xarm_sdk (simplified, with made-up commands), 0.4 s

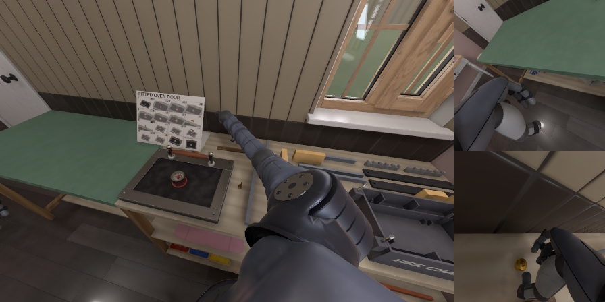R 512 -677 26, 0 0 -100, -23 -97 0, 23, tips 16 21 106, 17 73 108, 6 43 74, -10 40 66, -21 39 59. L 738 209 154, 0 0 -100, -97 22 0, 29, tips 15 -24 125, 24 -69 125, 6 -69 126, -10 -40 66, -21 -39 60. Base. Head -51 42. Camera 103 -65 596, 47 -57 -67, -77 -63 0
right.set_servo_cartesian([511.9, -677.2, 25.9, 180.0, 0.1, -13.4])
right.set_gripper_position(201)
right.move_thumb(16.2, 20.5, 106.0)
right.move_index(16.6, 73.2, 107.6)
right.move_middle(6.1, 43.1, 74.1)
right.move_ring(-9.6, 40.0, 66.0)
right.move_little(-21.5, 39.5, 59.4)
left.set_servo_cartesian([737.7, 209.0, 153.7, 180.0, -0.2, -103.0])
left.set_gripper_position(261)
left.move_thumb(14.9, -24.3, 124.9)
left.move_index(24.1, -68.5, 125.4)
left.move_middle(5.9, -69.1, 125.7)
left.move_ring(-9.8, -40.4, 65.7)
left.move_little(-21.4, -39.4, 59.6)
base.move(0.0, 0.0, 0.0)
head.move(-50.8, 42.1)

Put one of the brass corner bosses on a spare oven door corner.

right.set_servo_cartesian([512.9, -677.9, -4.7, 180.0, 0.2, -13.4])
right.set_gripper_position(199)
right.move_thumb(16.1, 20.3, 106.0)
right.move_index(16.6, 73.4, 107.6)
right.move_middle(6.1, 43.1, 74.2)
right.move_ring(-9.6, 40.0, 65.9)
right.move_little(-21.3, 39.5, 59.4)
left.set_servo_cartesian([737.9, 209.0, 153.4, 179.9, -0.2, -103.0])
left.set_gripper_position(262)
left.move_thumb(15.0, -24.0, 124.9)
left.move_ring(-9.8, -39.8, 64.9)
left.move_little(-21.1, -38.9, 59.3)
